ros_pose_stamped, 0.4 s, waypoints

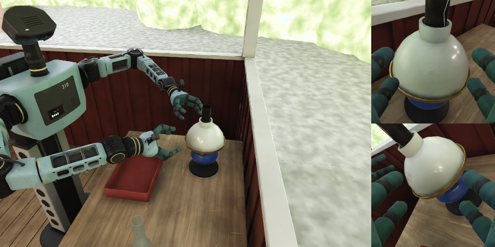R 619 8 1057, 53 81 -26, 55 -56 -61, 60, tips 19 -38 131, 19 38 131, -19 38 131, -19 -38 131. L 612 222 1061, 80 -56 -22, -56 -83 8, 78, tips 19 47 131, 19 -47 131, -19 -47 131, -19 47 131. Base. Camera 930 -636 1600, -31 78 -55, 93 37 0
right_pose: {position: {x: 0.6194, y: 0.0081, z: 1.0571}, orientation: {x: -0.786, y: -0.120, z: -0.406, w: 0.451}}
right_gripper: {position: 0.0597}
right_thumb: {thumb_x: 0.0186, thumb_y: -0.0378, thumb_z: 0.1309}
right_index: {index_x: 0.0186, index_y: 0.0381, index_z: 0.1308}
right_middle: {middle_x: -0.0186, middle_y: 0.0380, middle_z: 0.1308}
right_ring: {ring_x: -0.0186, ring_y: -0.0380, ring_z: 0.1308}
left_pose: {position: {x: 0.6118, y: 0.2221, z: 1.0614}, orientation: {x: 0.753, y: -0.204, z: 0.589, w: 0.213}}
left_gripper: {position: 0.0777}
left_thumb: {thumb_x: 0.0186, thumb_y: 0.0469, thumb_z: 0.1311}
left_index: {index_x: 0.0186, index_y: -0.0470, index_z: 0.1308}
left_middle: {middle_x: -0.0186, middle_y: -0.0470, middle_z: 0.1308}
left_ring: {ring_x: -0.0186, ring_y: 0.0469, ring_z: 0.1309}
base: {forward: 0.0000, left: 0.0000, turn_left: 0.000}

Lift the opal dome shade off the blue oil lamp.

right_pose: {position: {x: 0.6210, y: 0.0368, z: 1.0680}, orientation: {x: -0.683, y: -0.277, z: -0.556, w: 0.385}}
right_gripper: {position: 0.0600}
right_thumb: {thumb_x: 0.0186, thumb_y: -0.0380, thumb_z: 0.1309}
right_index: {index_x: 0.0186, index_y: 0.0382, index_z: 0.1309}
right_middle: {middle_x: -0.0186, middle_y: 0.0383, middle_z: 0.1309}
right_ring: {ring_x: -0.0186, ring_y: -0.0383, ring_z: 0.1308}
left_pose: {position: {x: 0.6190, y: 0.2191, z: 1.0726}, orientation: {x: 0.696, y: -0.213, z: 0.651, w: 0.214}}
left_gripper: {position: 0.0775}
left_thumb: {thumb_x: 0.0186, thumb_y: 0.0469, thumb_z: 0.1307}
left_index: {index_x: 0.0186, index_y: -0.0474, index_z: 0.1308}
left_middle: {middle_x: -0.0186, middle_y: -0.0474, middle_z: 0.1308}
left_ring: {ring_x: -0.0186, ring_y: 0.0474, ring_z: 0.1308}
base: {forward: 0.0002, left: 0.0000, turn_left: 0.000}
